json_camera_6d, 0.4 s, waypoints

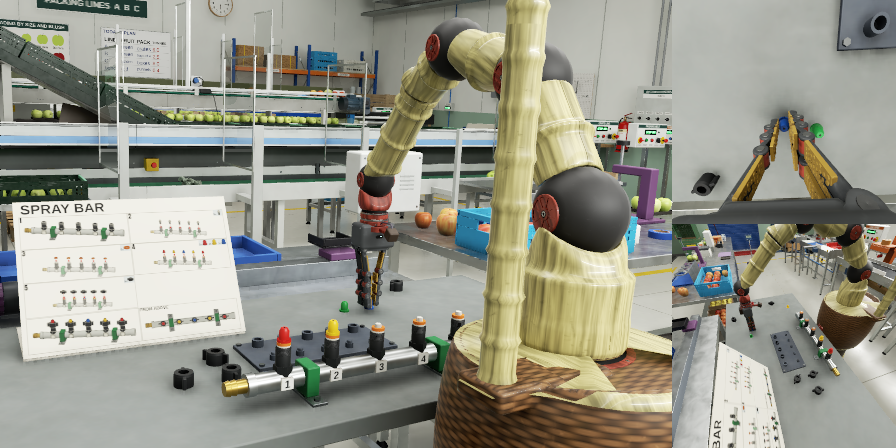R 79 172 1609, -4 98 18, -87 5 -49, 15. Base. Camera 1337, 4 -98 -18
{"arm": {"position": [0.079, 0.172, 1.609], "rotation": [0.493, 0.174, -0.853, -0.869, 0.053, -0.491], "gripper": 0.015}, "base": [0.000, 0.000, 0.000]}

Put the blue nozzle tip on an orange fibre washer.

{"arm": {"position": [0.076, 0.129, 1.459], "rotation": [0.493, 0.173, -0.853, -0.869, 0.052, -0.491], "gripper": 0.000}, "base": [0.000, 0.000, 0.000]}
